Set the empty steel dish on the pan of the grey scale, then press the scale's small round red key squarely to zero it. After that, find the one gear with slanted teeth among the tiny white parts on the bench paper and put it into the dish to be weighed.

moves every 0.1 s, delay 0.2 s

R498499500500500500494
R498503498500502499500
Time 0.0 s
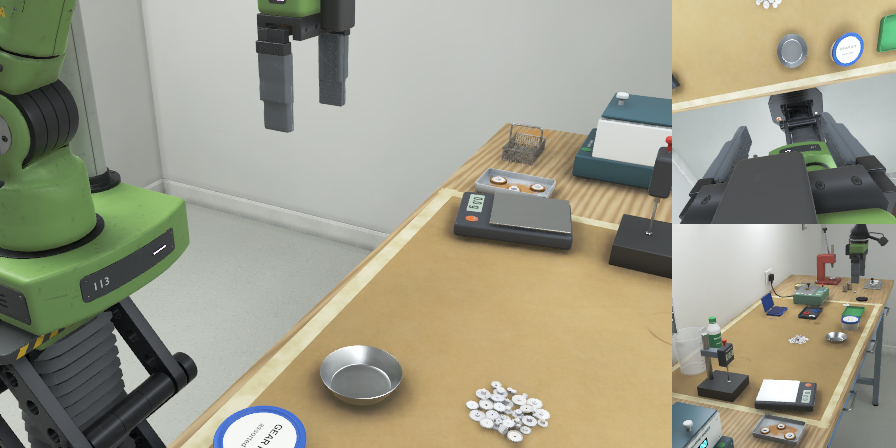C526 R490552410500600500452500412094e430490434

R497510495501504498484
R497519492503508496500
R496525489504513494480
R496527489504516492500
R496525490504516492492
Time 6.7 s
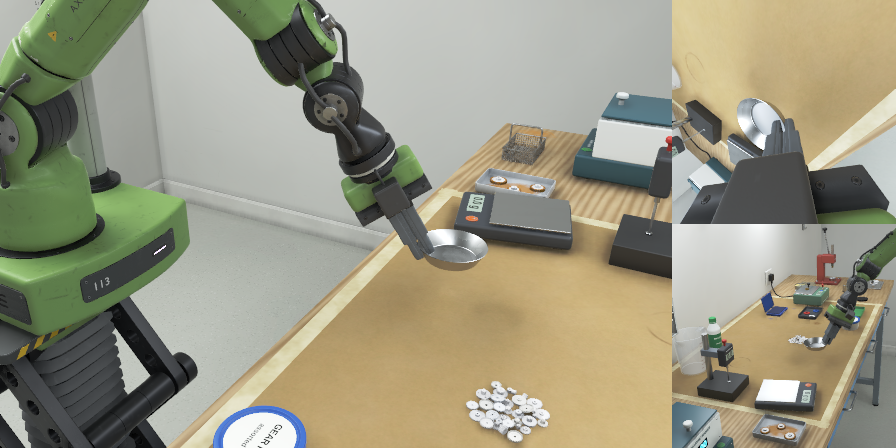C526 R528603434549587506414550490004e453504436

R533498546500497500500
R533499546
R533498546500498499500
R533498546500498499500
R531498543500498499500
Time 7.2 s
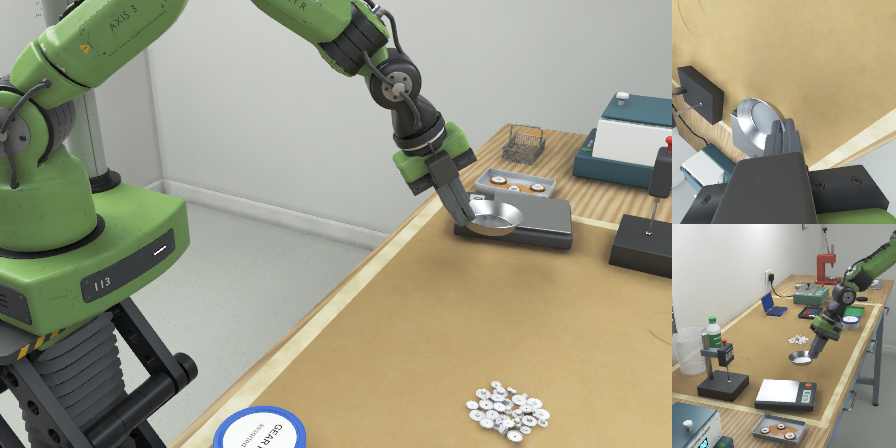C526 R545604458549587508414549486004e462514448

R528499540500498499500
R523500532
R518502524
R512504516
R507506511
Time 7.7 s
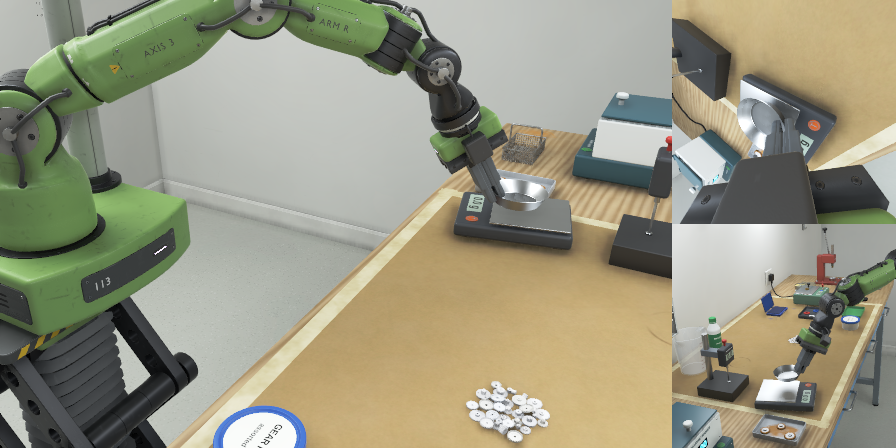C526 R559604477548587509415549483004e470529459

R503508506
R501510503
R500511501
R499510500
hold
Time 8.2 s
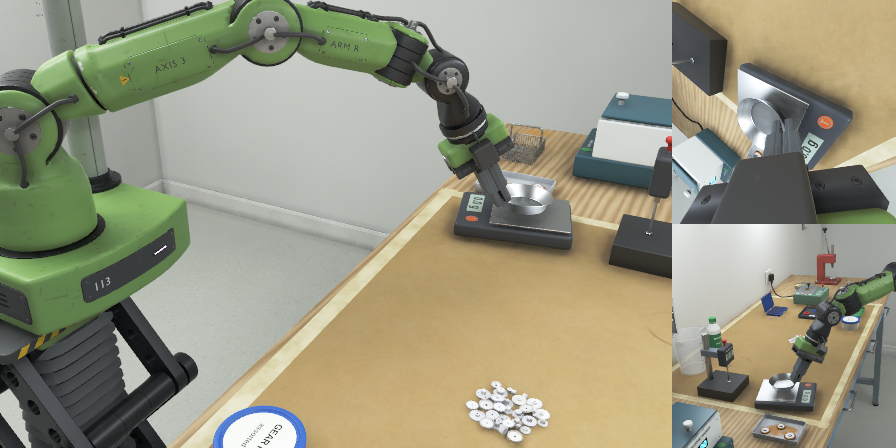C526 R563609483549587509415550483004e473538462

hold
hold
R498500500501500500512
hold
hold
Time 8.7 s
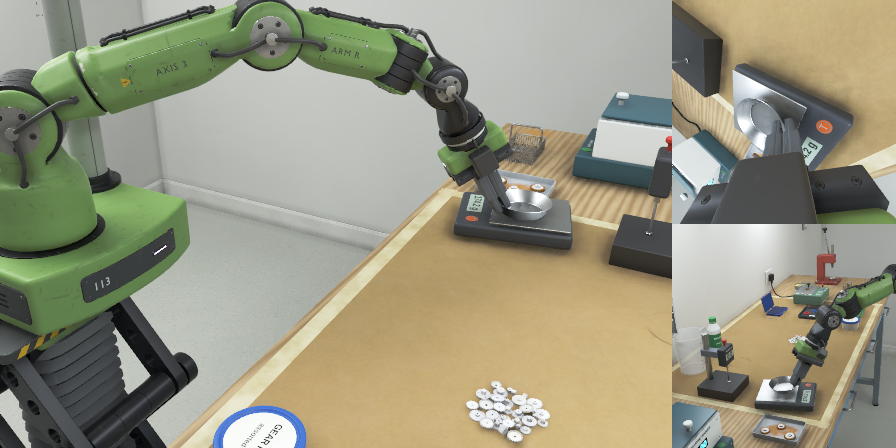C526 R563611483549586509415550483004e474540463

hold
R499497499
hold
hold
hold
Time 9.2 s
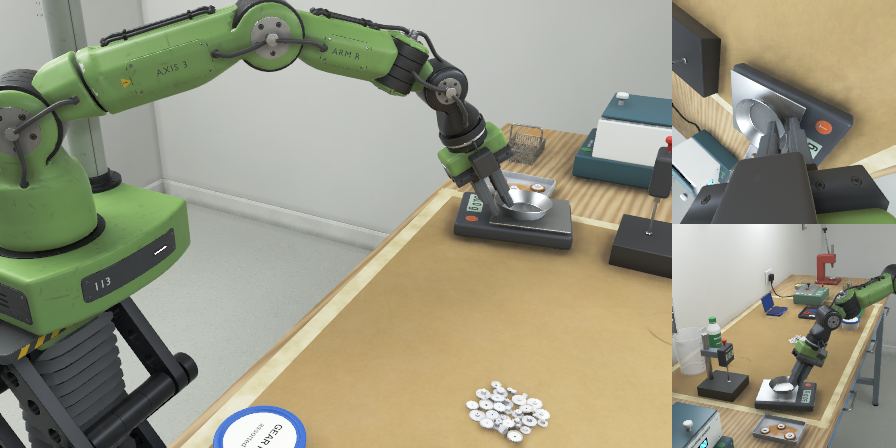C526 R563612483549586510415550484016e474540462

R495492499
R491486498499499501514
R487481497498498504500
R484483497498496507530
R481487496497494511500
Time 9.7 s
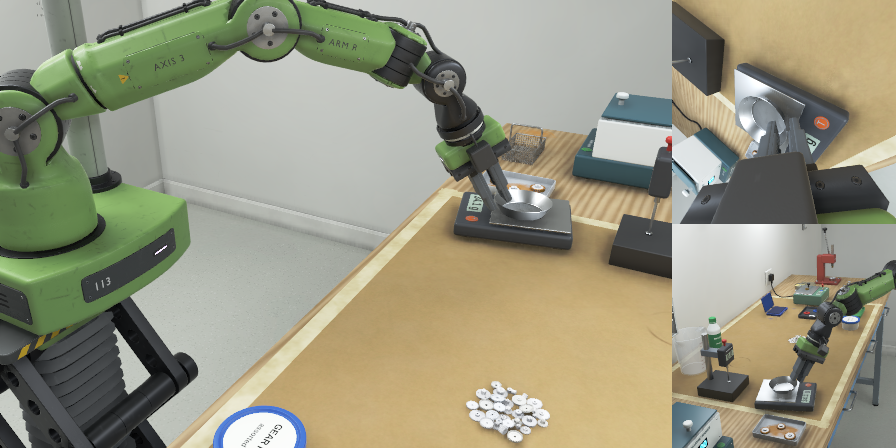C526 R562609483549587510415550483016e473537462

R480492494495492514539
R479496493494492516500
R479500493494492516526
R478502493495492515500
R477504492495491515520
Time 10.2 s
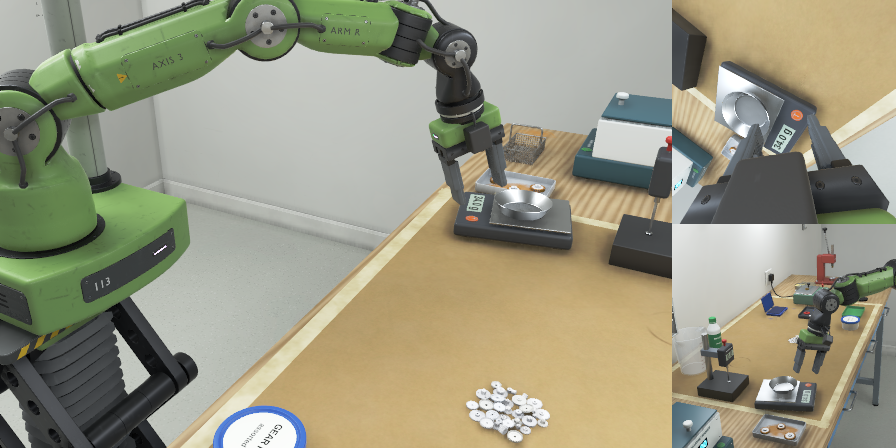C526 R554604480530595508409531471060e473536461

R477506492495492514500
R478509492496493512500
R481514493497496508500
R485517494
R489516497
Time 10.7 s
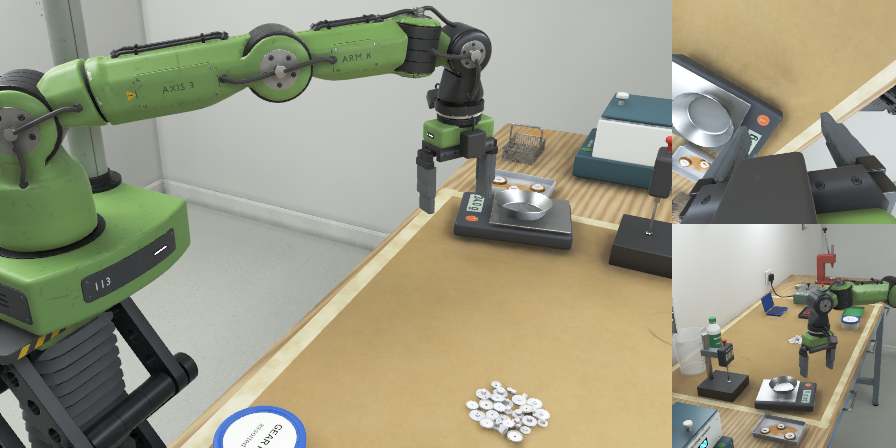C526 R543607476504600501410504456094e477550461

R494512499
R497507500
hold
hold
hold
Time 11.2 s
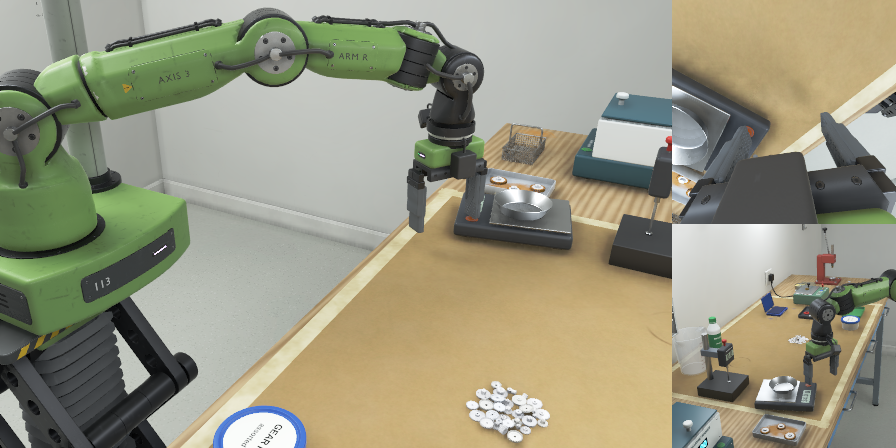C526 R540615475502600500411502455094e476544461

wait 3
R498499499
hold
R498498499
hold
hold
R498501500
R498503500
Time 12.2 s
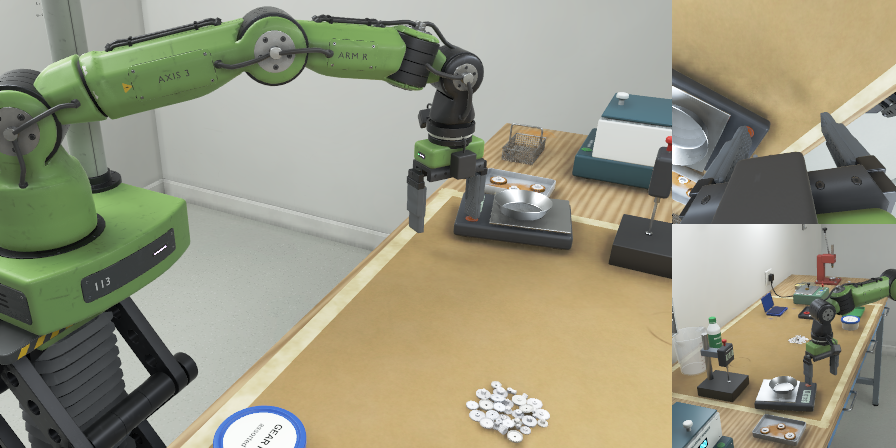C526 R540614475502600500411502455094e476544461

R498504500501500500500
R498504499
R498503499
hold
R498501499
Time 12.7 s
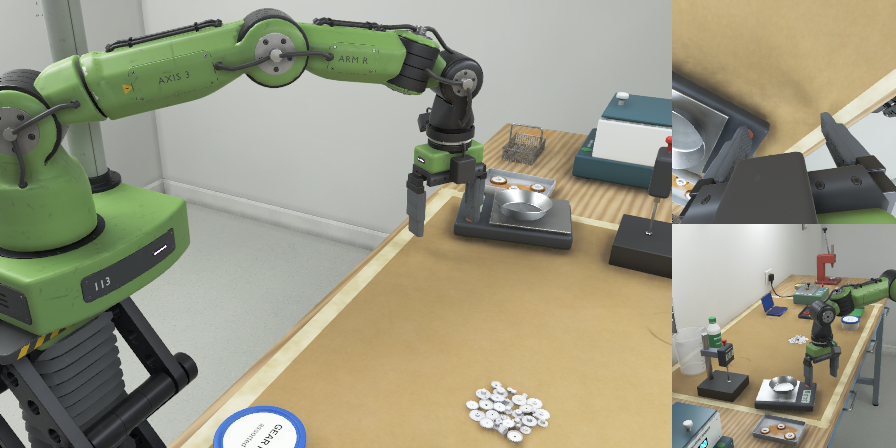C526 R540616475502600501411503455094e476545461

hold
R498500499
R498495499
R498488497499499500495
R498479492499496498500
R498473484499493497488
R498477471498490496500
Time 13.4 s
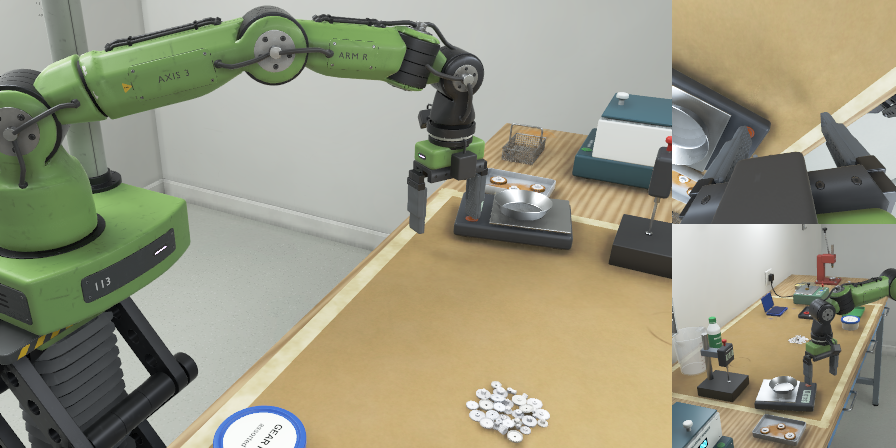C526 R540615475502600501411503455094e476544461

R499487460498486495492
R499495456498484494500
R499497456497483494494
R499498460497483494500e496488490
R500498461497483494496
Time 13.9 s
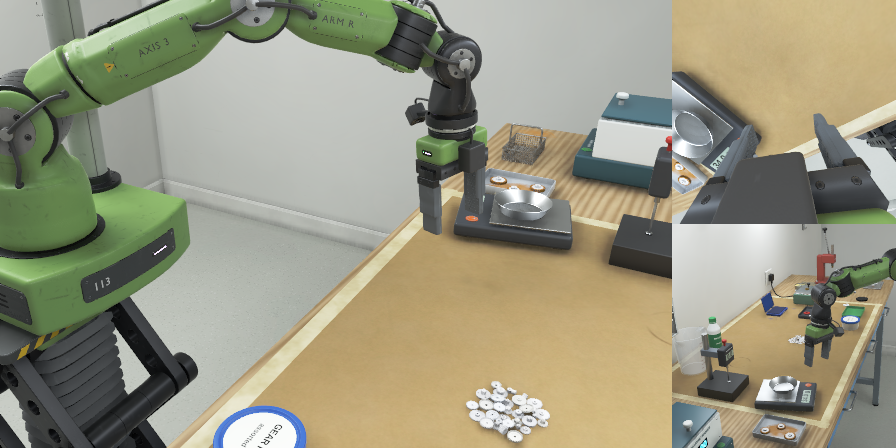C526 R540607458511599499424508436071e472530454

R500498463497483494500
R499499464497483493495
R499499466498483493500
R499498466498483494495
R500498466497483494500
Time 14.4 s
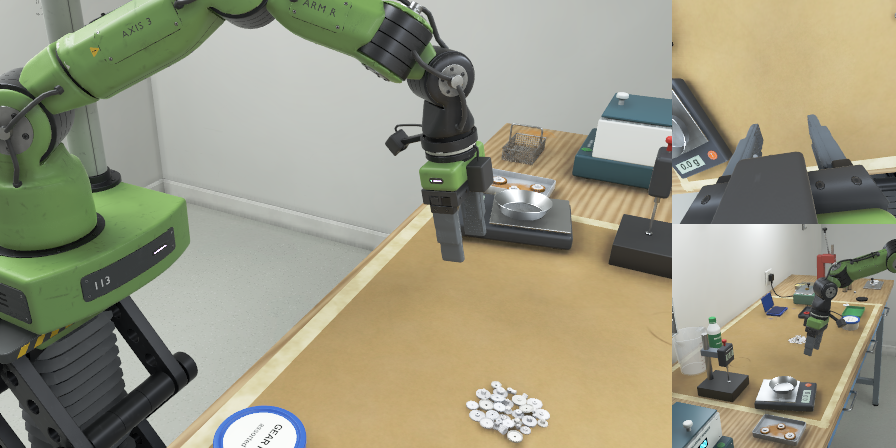C526 R541607439523597499448512415061e470524448

R500498466497483493496
R500498467497483493500
R499498466497483494495
R499499466497483494500
R500499466498483494495
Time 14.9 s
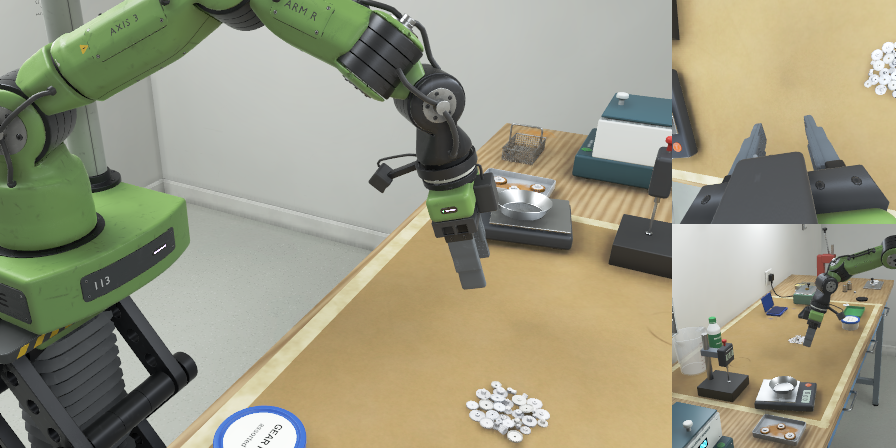C526 R542606422533594503477511403048e469523440

R500498465498483493500
R499498464498483493494
R498498462497483493500
R499498460497483494493
R500499457498483494500
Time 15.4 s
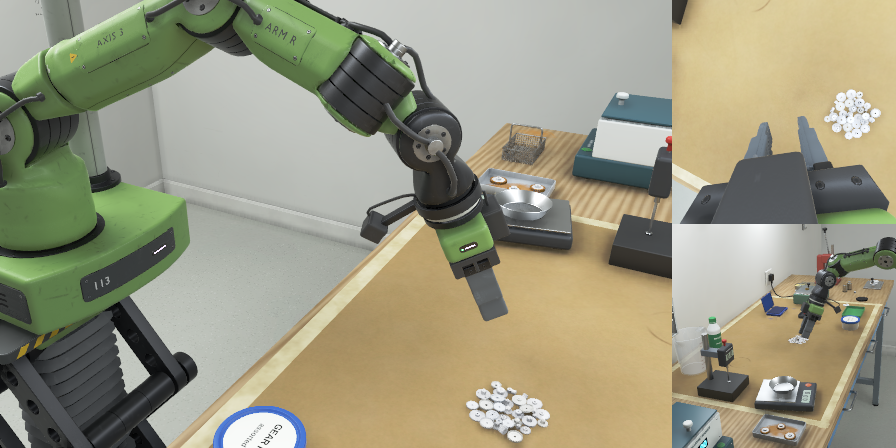C526 R542606404541590511509508401037e469527425

R499500455498483494495
R498502457498486494500
R499503461498489495500
R499506467499494496500
R498510474
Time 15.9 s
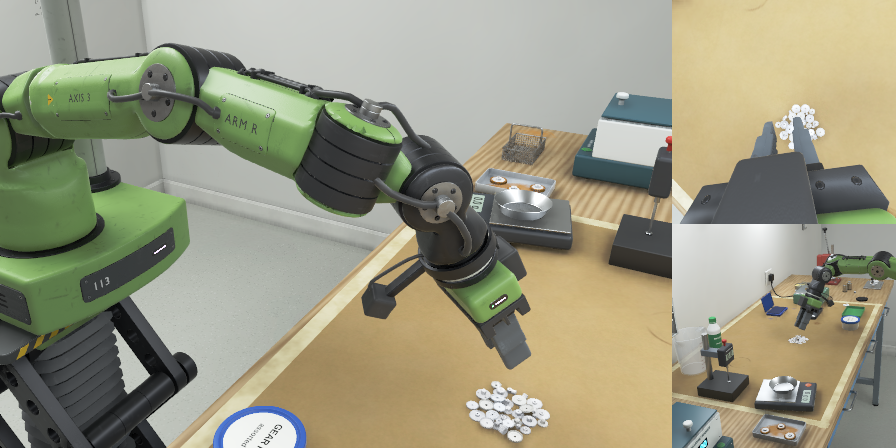C526 R542607383546587519537502407024e463544399

R499513485500499499500
R499513493
R499508498
hold
hold
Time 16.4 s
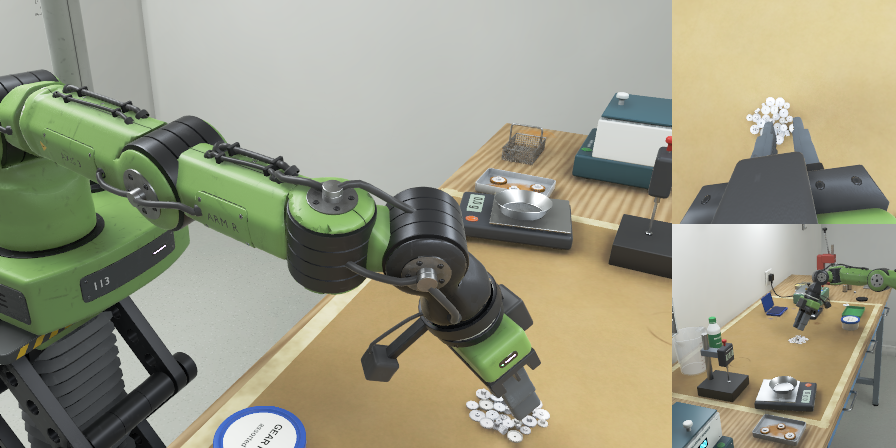C526 R542613373547586522541501409024e460560391

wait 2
R499499501
R499499502
R499499503
R499498502
hold
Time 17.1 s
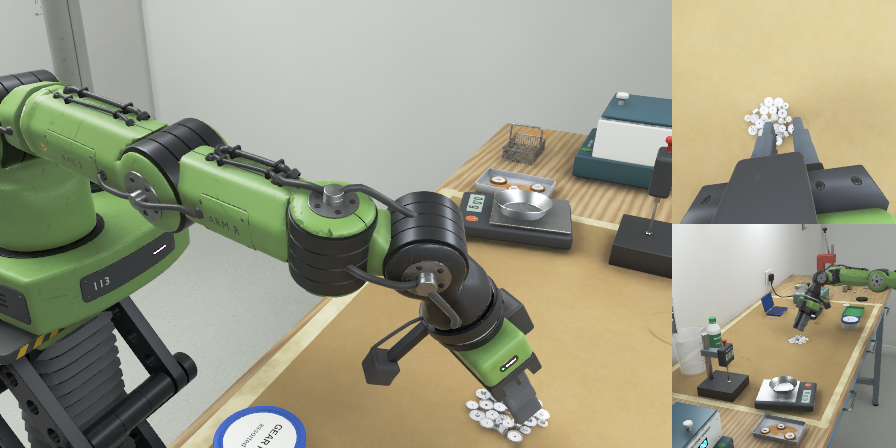C526 R542613373547586521541500409024e460561392

hold
R498503501500500500488
R497508502
R497510502
R498508501
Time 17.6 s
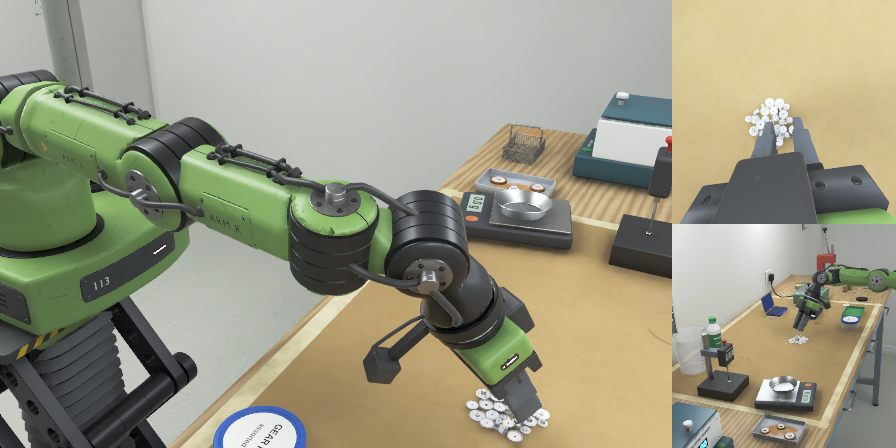C526 R543614373547586521541500409024e460561392

R498506501
R498505501
R498505501
R498504501
hold
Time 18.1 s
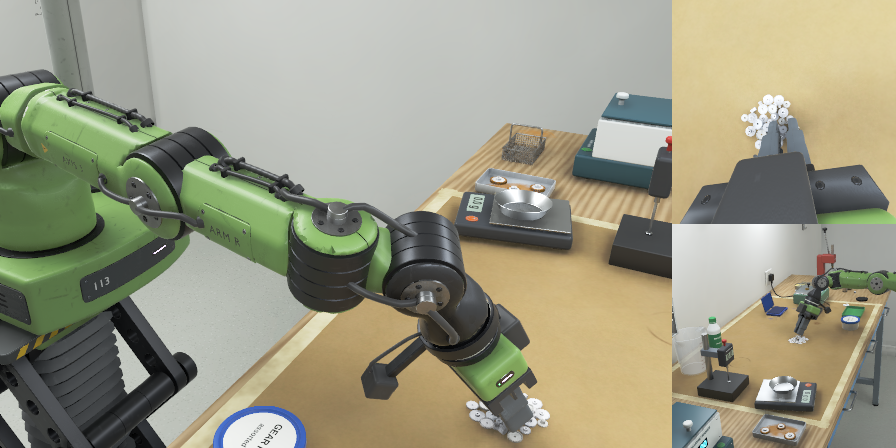C526 R542618374547586521541500409012e460563392

hold
R498499500
R498499500500500500494
hold
hold
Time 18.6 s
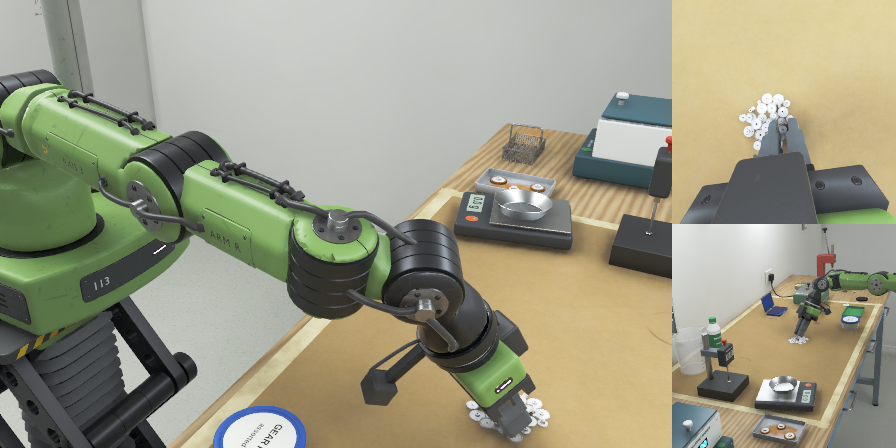C526 R542620374547586521541500409012e460564392

hold
hold
hold
hold
R499498501500500500497
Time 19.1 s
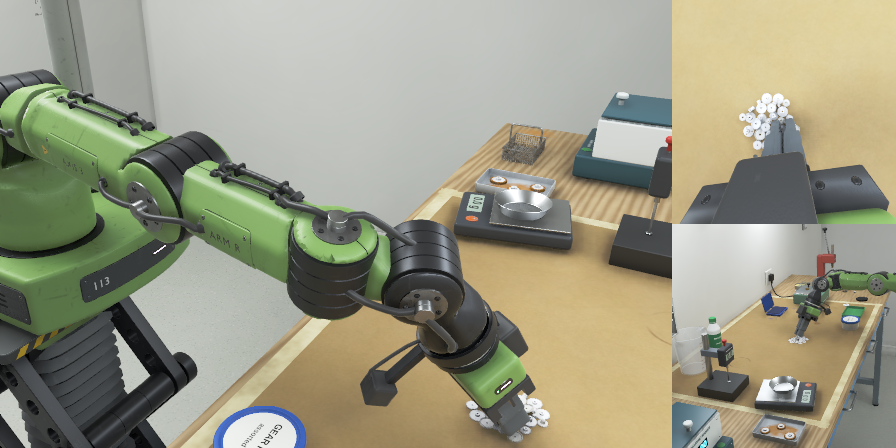C526 R542620373547586521541500409006e460564392

hold
hold
hold
hold
R498499500
